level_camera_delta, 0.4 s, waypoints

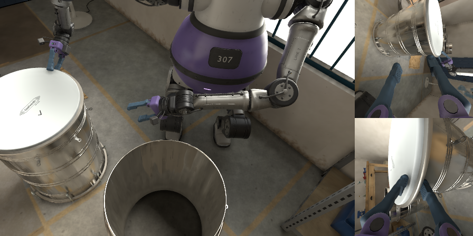R -524 727 813, -16 49 -86, 9 87 48, 27. L -116 704 561, -86 49 14, -49 -87 8, 60. Camera 1305, 5 79 61, 100 -6 0

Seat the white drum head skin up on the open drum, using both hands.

R500499499502500500473 L500499501
